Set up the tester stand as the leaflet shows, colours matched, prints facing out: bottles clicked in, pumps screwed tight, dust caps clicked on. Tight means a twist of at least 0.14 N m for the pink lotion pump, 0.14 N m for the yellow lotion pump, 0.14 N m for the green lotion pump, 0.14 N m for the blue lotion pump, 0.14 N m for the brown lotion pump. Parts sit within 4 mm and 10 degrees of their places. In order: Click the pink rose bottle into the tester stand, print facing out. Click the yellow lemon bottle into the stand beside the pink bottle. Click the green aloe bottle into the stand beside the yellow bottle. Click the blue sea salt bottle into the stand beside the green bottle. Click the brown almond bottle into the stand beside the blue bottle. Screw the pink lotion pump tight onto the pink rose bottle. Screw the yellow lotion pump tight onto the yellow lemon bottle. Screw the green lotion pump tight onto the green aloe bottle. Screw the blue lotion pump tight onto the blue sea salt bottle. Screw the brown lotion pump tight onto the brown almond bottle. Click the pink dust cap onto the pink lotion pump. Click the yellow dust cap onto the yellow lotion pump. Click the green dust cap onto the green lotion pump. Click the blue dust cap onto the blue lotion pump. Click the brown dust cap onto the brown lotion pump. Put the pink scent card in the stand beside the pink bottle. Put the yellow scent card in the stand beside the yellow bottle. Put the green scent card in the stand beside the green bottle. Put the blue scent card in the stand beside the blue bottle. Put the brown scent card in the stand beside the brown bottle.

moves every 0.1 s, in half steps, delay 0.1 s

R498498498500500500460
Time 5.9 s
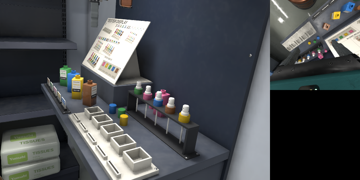C518 R465508447500600500485500599110

R512502501500510502460
R535510505500528504460
R565530511501556508460
R590552514501586514472
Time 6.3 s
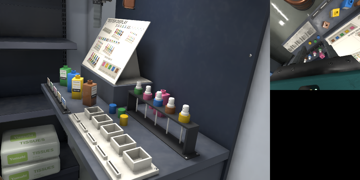C518 R471510448498600500501500600040

R600566516504608518500
R600570516507618517500
R594566518511620515500
R590564518513620513500
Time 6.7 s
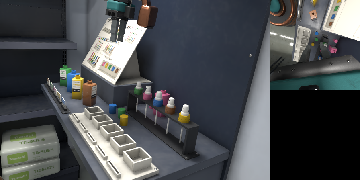C518 R487521451490599507558500582033

R590562518515620511500
R592562518517620507500
R594560516518620502500
R596560516520622500500
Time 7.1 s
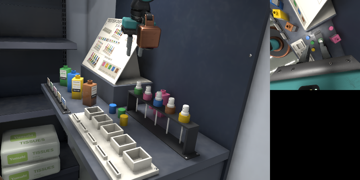C518 R504533454495597523598500520033

R600564514520622496500
R605570513519622492500
R601576511515614491500
R593582510513604489500
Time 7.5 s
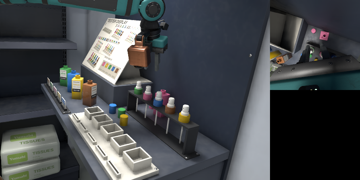C518 R525547457521593529580501440033

R571576504509582489500
R544562502505558490500
R518536500501532492500
R504516500500514496500
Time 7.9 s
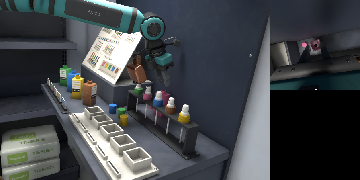C518 R534558458535591522551501414033

hold
hold
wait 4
R496494498
hold
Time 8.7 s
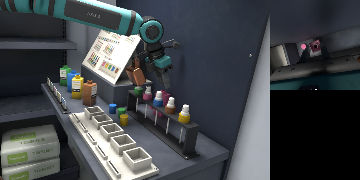C518 R535560458537591520548500412033

hold
hold
R498500500
R498510500
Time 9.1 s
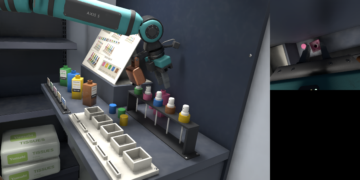C518 R534560458537591520548500412033

R500522500500498500500
R500528500
R500526500
R498516500
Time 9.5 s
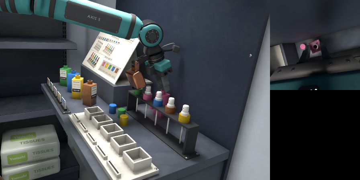C518 R535564458537591520549500413033

hold
hold
hold
R498496498500500500466
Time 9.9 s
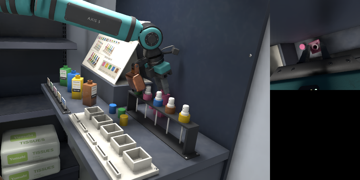C518 R535565458537591520549500413033

hold
hold
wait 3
R496472500502498500500
R494442499502492500500
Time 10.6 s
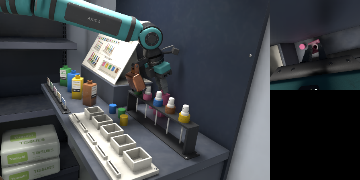C518 R535565458537591520549500413020

R486402495500480498500
R475376490500468498500
R463362485500458498500
R450362482500452500500
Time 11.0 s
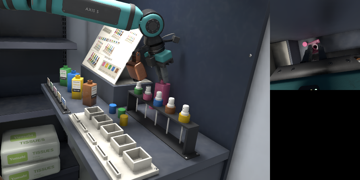C518 R533551457535591524557500418020

R434372476500450500500
R415386469502446500500
R392420461502444500500
R374456455500440500500
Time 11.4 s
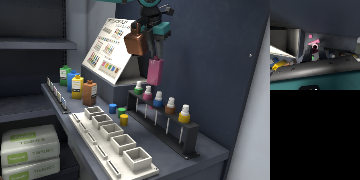C518 R522529453526591533579500439020

R364496453500438500500
R360520454500436500500
R358536456500432500500
R360546456500430500500
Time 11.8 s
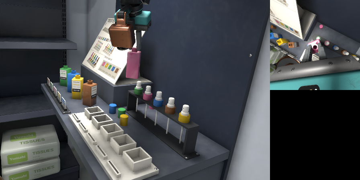C518 R496526444510590542598500478020

R368564461498432502500
R385582466498436502500
R414598475498446502500
R445602485500456500500
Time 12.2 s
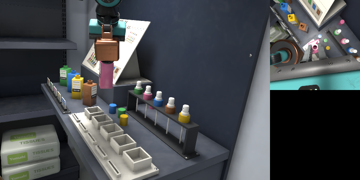C518 R476536438494590542599500514020

R471588492500470500500
R486562497500482500500
R494532499498492500500
R496512500
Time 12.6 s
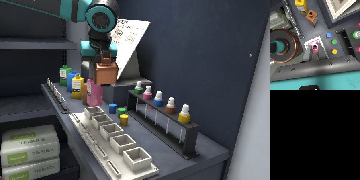C518 R469553436485590540593500536020

hold
hold
hold
R498504500500498500500
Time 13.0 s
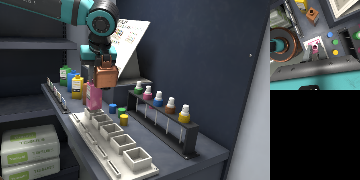C518 R468554436485591539593500537020

R498510500
R498516500
R498518500
R498522498
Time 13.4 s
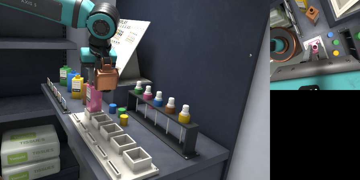C518 R468556437484591539593500538020

R498528498
R498530500
R498528500
R498522500
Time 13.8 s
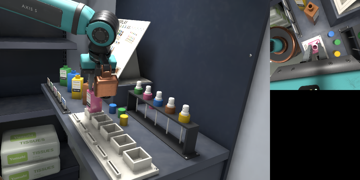C518 R468561437484591539593500537020

R498516498
R498520500
hold
R498514500
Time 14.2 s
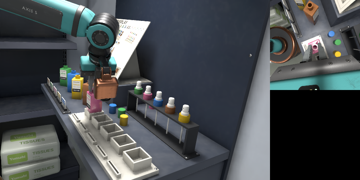C518 R468562437484590540593500537020

R498508500
R498502500
R496498498
R496496498
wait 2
R496494498
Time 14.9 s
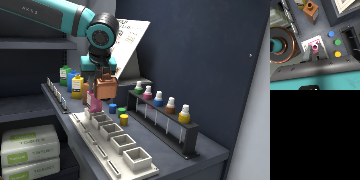C518 R469562437485591539593500537020

R496492498
hold
hold
hold
R498496500500500500500
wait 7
R498498500500500500514
hold
hold
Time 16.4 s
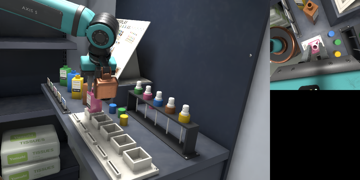C518 R468562437485591539593500537034

hold
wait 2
R494474504498500500500
R489454513496504498500
R474446544490510495500
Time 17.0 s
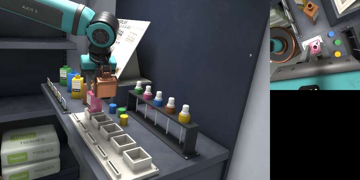C518 R468559437485591538593500536034

R456458576483516493524
R442478601477520494500
R439494610473524492500
R437504612473528492500
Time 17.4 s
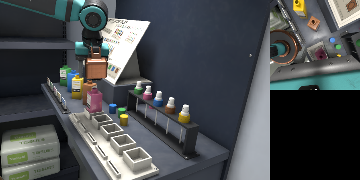C518 R461554451491595530596500527058

R437508612471528492500
R435510610472528496500
R437512610474526496500
R442514601478522498500
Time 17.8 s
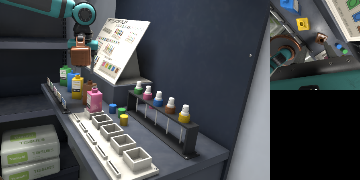C518 R450556471499599512600500510058

R449514587482518500500
R461516564488512501500
R473518542492508501500
R486512519
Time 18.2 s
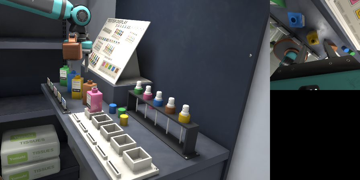C518 R442559486500600501600500499058

hold
hold
hold
hold
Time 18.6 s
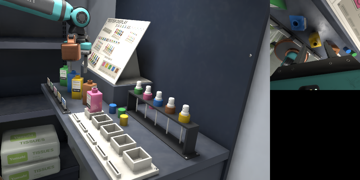C518 R441560487500600500600500498058

hold
R500498498
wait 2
R500518498
R500540498
R500564498
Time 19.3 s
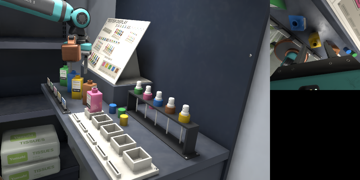C518 R441564487500600500600500498058

R498574498
R498564498
R498548498
R498524498
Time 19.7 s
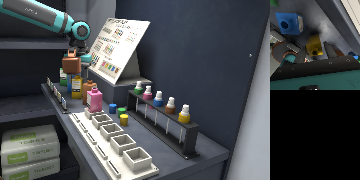C518 R441576487500600500600500498058

hold
hold
R498498498500500500460
R498498498500500500460
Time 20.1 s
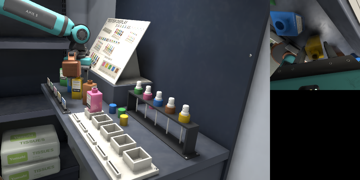C518 R441577487500600500600500498051

R498498498500500500460
R500498498500500500490
R500498498500500500490
R500498498500500500490
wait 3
R498498498
hold
hold
R498470496500502500500
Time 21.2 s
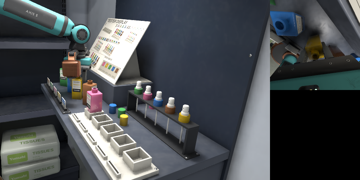C518 R441577487500600500600500498043

R499436494500506500500
R507394483502516500500
R515370469500524500500
R529370443500532500500
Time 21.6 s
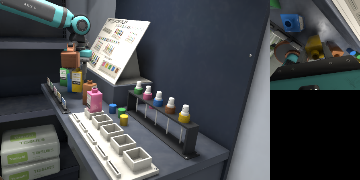C518 R442565486500600500600500492043

R543384420500534500500
R557410395500538500500
R566434378500542500500
R571452370500544500500
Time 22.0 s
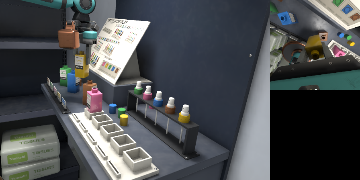C518 R450546471500600501596500471043

R573460365500544500500
R573464363498544500500
R573466363498546498500
R573482365498546500500
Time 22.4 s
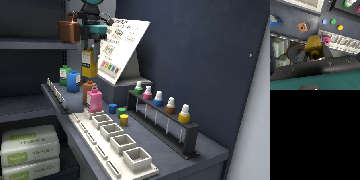C518 R463539448500600501584501446043

R571504370498544500500
R563548386498540500500
R551590409498538498500
R533618439498534498500
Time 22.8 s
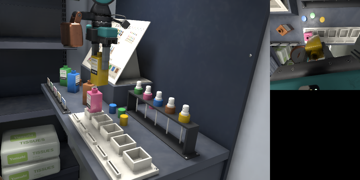C518 R475542426500600501567501425043

R517622464498528500500
R507600483498520500500
R501572494500514500500
R500538498
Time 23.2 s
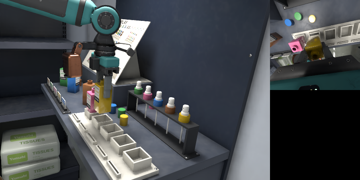C518 R479562419500600500554500416043

hold
hold
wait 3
R496496502
hold
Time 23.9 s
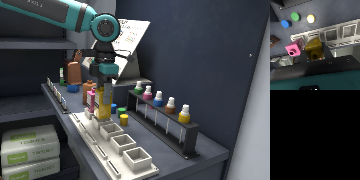C518 R479566419500600501552501414043

hold
hold
hold
R498502500
R498508500
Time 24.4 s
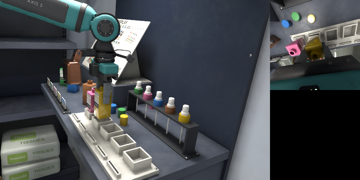C518 R479566420500600501552501414043

R498514500
R498518500
R498522500
R498526500
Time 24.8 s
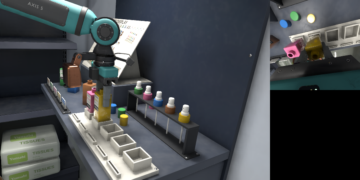C518 R479569420500600501552501414043

R498530500
R498528500
R498522500
R498516500
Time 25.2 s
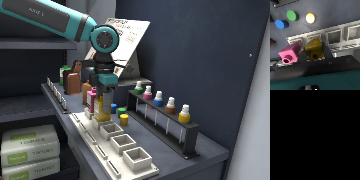C518 R479574420500600501552500414043

R496518500500500500500
hold
R496514500
R496506500
R496500500
R496494500
R496492500
hold
hold
R498496500
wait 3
R498496500500500500514
hold
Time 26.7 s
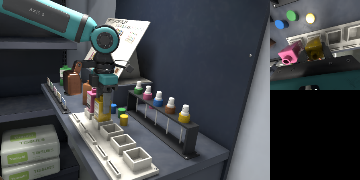C518 R479574420500600500552500414043

hold
R498498500
hold
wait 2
R498470500
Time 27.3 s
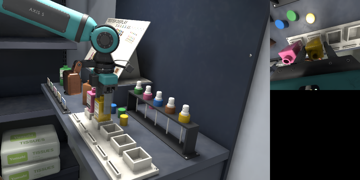C518 R479574420500600500552500414057

R496438500
R494398502
R491378511
R477378536
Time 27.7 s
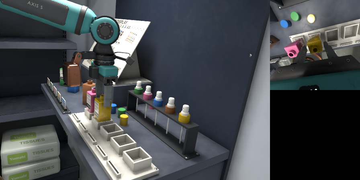C518 R478565420500600500552500414057

R459394566
R442430597
R431464614
R426496623500498500500
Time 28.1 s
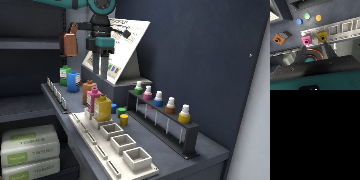C518 R471545432500600500552500414057

R424510625500494500500
R424516627502486502500
R424518627502478502500
R424518627502470502500
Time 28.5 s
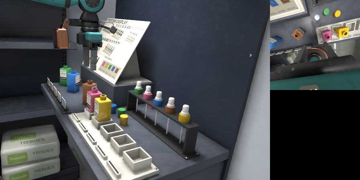C518 R458547455500600499556499417057

R422516627502466500500
R422516627502464500500
R424516625502462500500
R424518625502462502500
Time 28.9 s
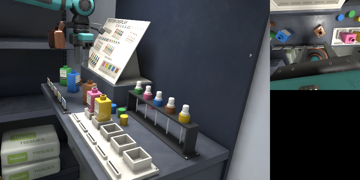C518 R447549475501600499569499428057

R424520625502460502500
R424518627502460502500
R424518627502460500500
R424518627502462500500
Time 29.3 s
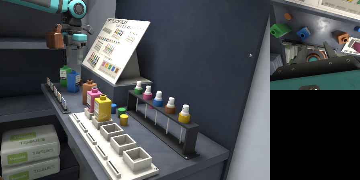C518 R434553497500600500585499447057

R424520625502466502500
R429520614502470502500
R436522602502476502500
R452524576502482500500
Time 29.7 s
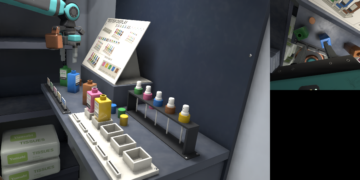C518 R419557522500600500595500468057

R468524551502488500500
R482516526
hold
hold
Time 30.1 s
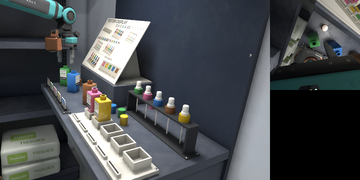C518 R414560531501600500597499474057

hold
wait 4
R500498496
hold
hold
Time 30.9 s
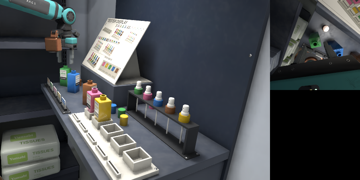C518 R414561531500600500597500474057

hold
R498516498
R500538498
R500562498
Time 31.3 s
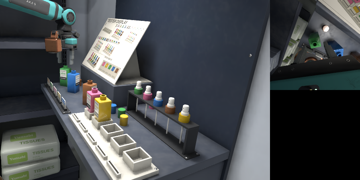C518 R414564531500600500597500474057

R500572500500502500500
R498564498
R498548498
R498526498500500500500
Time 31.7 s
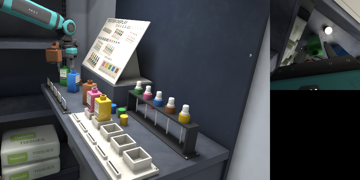C518 R414575531500600500596500473057

hold
hold
R498496498500500500460
R498496498500500500460
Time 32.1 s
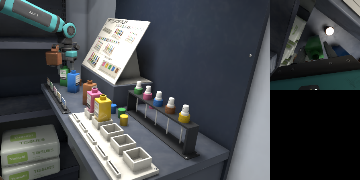C518 R414577531500600500596500473055

R500496498500500500460
R500498498500500500490
R500498498500500500490
R498498498500500500490
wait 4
R500470496
R500440496500502500500
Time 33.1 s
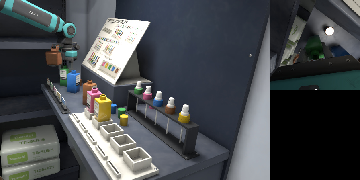C518 R414577531500600500596500473043

R503398490500506500500
R506372481500510500500
R517360466500512500500
R528364447502514500500
